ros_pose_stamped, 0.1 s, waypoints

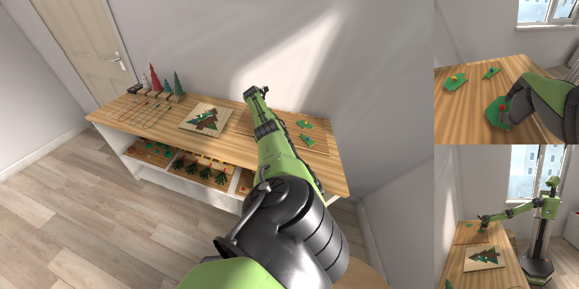R 291 -741 62, -7 -50 -86, -96 28 -8, 15, tips 15 26 125, 15 68 126, 7 43 74, -10 40 66. Base. Head -49 46. Camera 103 -61 562, 46 -52 -72, -75 -66 0
pose: {position: {x: 0.2914, y: -0.7415, z: 0.0615}, orientation: {x: 0.568, y: -0.780, z: 0.188, w: 0.184}}
gripper: {position: 0.0152}
thumb: {thumb_x: 0.0152, thumb_y: 0.0256, thumb_z: 0.1246}
index: {index_x: 0.0153, index_y: 0.0684, index_z: 0.1258}
middle: {middle_x: 0.0066, middle_y: 0.0433, middle_z: 0.0738}
ring: {ring_x: -0.0100, ring_y: 0.0403, ring_z: 0.0659}
base: {forward: 0.0000, left: 0.0000, turn_left: 0.000}
head: {pan: -0.849, tilt: 0.799}

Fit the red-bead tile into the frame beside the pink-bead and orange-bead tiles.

pose: {position: {x: 0.2889, y: -0.7448, z: 0.0552}, orientation: {x: 0.601, y: -0.750, z: 0.189, w: 0.201}}
gripper: {position: 0.0154}
thumb: {thumb_x: 0.0158, thumb_y: 0.0256, thumb_z: 0.1246}
index: {index_x: 0.0151, index_y: 0.0682, index_z: 0.1257}
middle: {middle_x: 0.0066, middle_y: 0.0429, middle_z: 0.0737}
ring: {ring_x: -0.0100, ring_y: 0.0403, ring_z: 0.0660}
head: {pan: -0.845, tilt: 0.800}
